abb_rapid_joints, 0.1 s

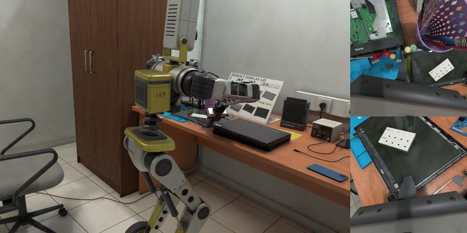R joints 81 -2 -111 77 -98 28 7, 427 200 772, 13 63 -77, 98 -21 -1, 0. L joints 96 65 -102 64 -83 77 168, 510 506 879, 15 -3 -99, -18 -98 0, 10. Torso joints 341. Base. Camera -632 -1185 1320, 48 83 -29, 87 -49 4
T_ROB_R: MoveAbsJ [81.0,-2.4,-111.0,76.6,-98.2,28.4,6.6], vmax, fine, tool0;
T_ROB_R: g_MoveTo 0.0;
T_ROB_L: MoveAbsJ [96.0,65.1,-101.8,63.9,-82.9,76.9,167.7], vmax, fine, tool0;
T_ROB_L: g_MoveTo 10.2;
Set_torso [341.5];
Set_base [0.0,0.0,0.0];

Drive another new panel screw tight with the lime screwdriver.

T_ROB_R: MoveAbsJ [80.9,-2.5,-111.1,76.3,-98.0,28.5,6.4], vmax, fine, tool0;
T_ROB_L: MoveAbsJ [95.1,64.9,-101.8,63.5,-82.8,76.0,167.3], vmax, fine, tool0;
T_ROB_L: g_MoveTo 0.2;
